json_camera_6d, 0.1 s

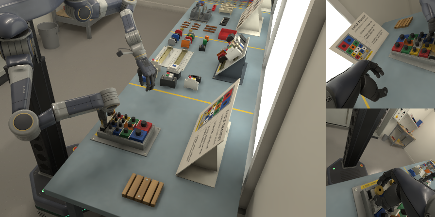R -265 57 1294, -5 77 63, -35 -61 71, 30, tips 14 24 124, 24 69 125, 6 69 125, -9 40 66, -21 39 59. L -89 -112 1440, -5 78 63, -65 -50 57, 36, tips 14 -22 124, 24 -72 126, 6 -72 126, -10 -40 66, -21 -39 59. Base. Camera 960, 5 -77 -63
{"right": {"position": [-0.265, 0.057, 1.294], "rotation": [-0.935, 0.188, -0.301, -0.351, -0.606, 0.714], "gripper": 0.030, "thumb": [0.014, 0.024, 0.124], "index": [0.024, 0.069, 0.125], "middle": [0.006, 0.069, 0.125], "ring": [-0.009, 0.040, 0.066], "little": [-0.021, 0.039, 0.059]}, "left": {"position": [-0.089, -0.112, 1.440], "rotation": [-0.755, 0.379, -0.535, -0.654, -0.501, 0.567], "gripper": 0.036, "thumb": [0.014, -0.022, 0.124], "index": [0.024, -0.072, 0.126], "middle": [0.006, -0.072, 0.126], "ring": [-0.010, -0.040, 0.066], "little": [-0.021, -0.039, 0.059]}, "base": [0.000, 0.000, 0.000]}

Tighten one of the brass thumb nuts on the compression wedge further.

{"right": {"position": [-0.265, 0.057, 1.294], "rotation": [-0.935, 0.187, -0.301, -0.351, -0.606, 0.714], "gripper": 0.029, "thumb": [0.015, 0.026, 0.124], "index": [0.024, 0.067, 0.125], "middle": [0.006, 0.067, 0.125], "ring": [-0.009, 0.040, 0.066], "little": [-0.021, 0.039, 0.059]}, "left": {"position": [-0.090, -0.113, 1.440], "rotation": [-0.755, 0.379, -0.535, -0.654, -0.501, 0.567], "gripper": 0.036, "thumb": [0.015, -0.022, 0.124], "index": [0.024, -0.072, 0.126], "middle": [0.006, -0.072, 0.126], "ring": [-0.010, -0.040, 0.066], "little": [-0.021, -0.039, 0.059]}, "base": [0.000, 0.000, 0.000]}
